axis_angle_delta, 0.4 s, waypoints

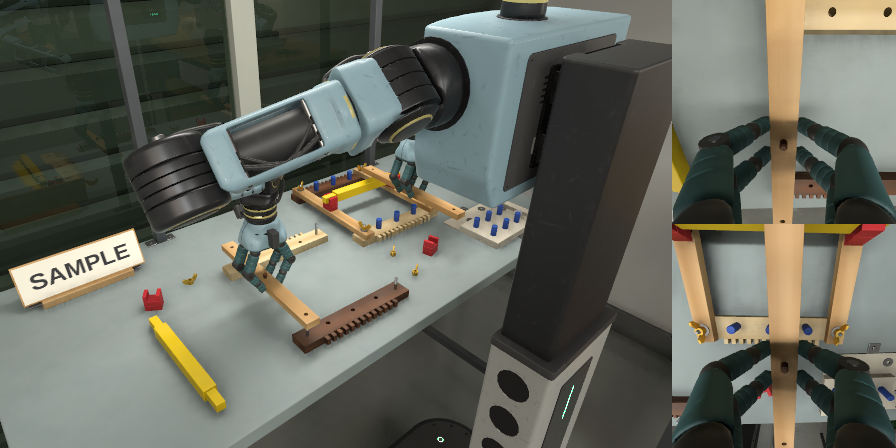R 359 -162 110, 1 0 -100, -2 -100 0, 21, tips 19 -18 130, 19 19 130, -19 19 130, -19 -18 130. L 329 282 69, 0 0 -100, -4 -100 0, 21, tips 18 18 130, 19 -19 130, -19 -19 130, -19 18 130. Base. Camera -344 686 641, 65 -56 -50, -65 -76 1

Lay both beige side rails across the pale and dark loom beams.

right position: -3.1 17.3 0.0; rotation: 0.62 0.10 -0.78 0.7; gripper: 0.6; thumb: 0.0 2.6 -1.3; index: 0.0 -4.0 -2.6; middle: 0.0 -4.0 -2.6; ring: 0.0 3.9 -2.5
left position: 0.0 0.1 0.0; rotation: -0.16 0.62 0.77 0.1; gripper: 0.6; thumb: 0.0 -2.7 -1.4; index: 0.0 4.2 -2.7; middle: 0.0 4.2 -2.7; ring: 0.0 -4.1 -2.7
base: 0.0 0.0 0.0
